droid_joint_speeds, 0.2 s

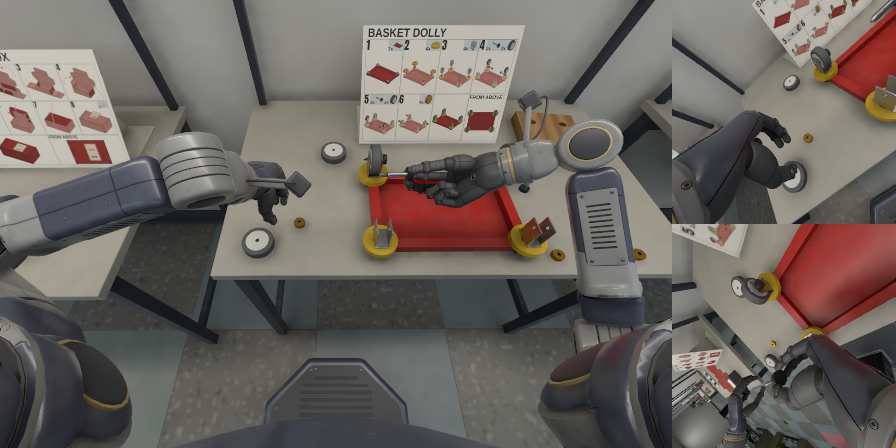R joints 63 47 -56 101 95 -93 109, 447 -138 224, 0 100 0, 28 0 -96, 18, tips 15 28 124, 25 61 126, 6 61 125, -10 43 56, -22 42 50. L joints 48 79 -83 126 53 -87 67, 417 115 163, -4 -3 -100, -99 13 3, 32, tips 15 -24 124, 24 -70 125, 7 -71 125, -10 -40 66, -21 -39 60. Torso joints 551. Base. Head 0 57. Camera 103 0 598, 54 0 -84, 0 -100 0

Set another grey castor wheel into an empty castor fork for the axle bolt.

[0.00, 0.00, 0.00, 0.00, 0.00, 0.00, 0.00, 0.97, 0.000, 0.000, 0.000, 0.000, 0.000, 0.000, 0.000, 0.000, 0.000, 0.000, 0.000, 0.000, 0.000, 0.000, 0.000, -0.01, 0.03, -0.25, 0.02, -0.24, -0.02, -0.09, 0.29, 0.000, 0.085, 0.000, 0.000, -0.083, 0.000, -0.002, -0.083, 0.000, 0.000, 0.000, 0.000, 0.000, 0.000, 0.000, 0.000, 0.000, 0.000, 0.00, 0.00, 0.00]
